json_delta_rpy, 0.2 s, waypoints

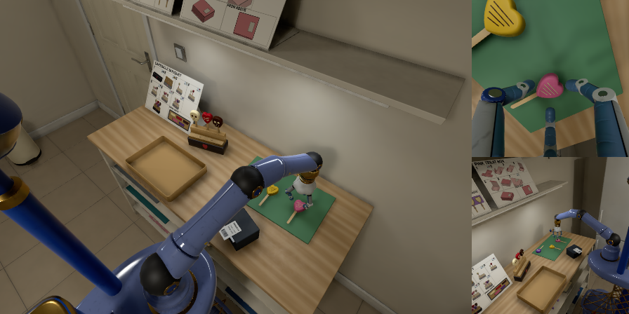R 671 -100 64, 4 1 -100, 57 -82 1, 57, tips 0 -37 147, 32 18 147, -31 18 147. Base. Camera 12 -321 1026, 50 46 -74, 67 -74 -1

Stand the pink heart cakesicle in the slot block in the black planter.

{"arm": {"position": {"x": -3.1, "y": -6.8, "z": -12.7}, "rotation": {"roll": -0.4, "pitch": 1.7, "yaw": -0.2}, "thumb": {"thumb_x": 0.0, "thumb_y": -0.1, "thumb_z": 0.2}, "index": {"index_x": 0.2, "index_y": 0.0, "index_z": 0.1}, "middle": {"middle_x": -0.3, "middle_y": 0.1, "middle_z": 0.1}}, "base": {"forward": 0.0, "left": -0.1, "turn_left": 0.0}}
